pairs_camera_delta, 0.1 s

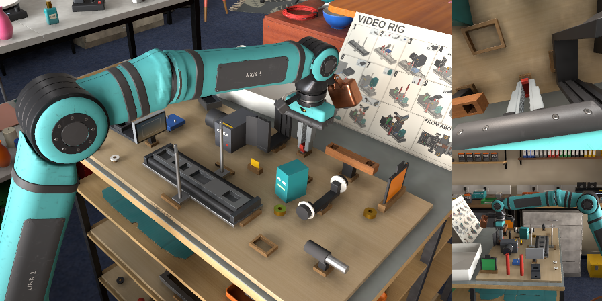R 197 -16 1118, 1 82 57, -71 -40 59, 11. Base. Camera 665, -1 -82 -57

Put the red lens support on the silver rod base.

position x=+0 y=-4 z=-3 rotation rx=+0.0 ry=+0.0 rz=-0.1 grip=-10 | base forward=+0 left=+0 turn_left=+0.0
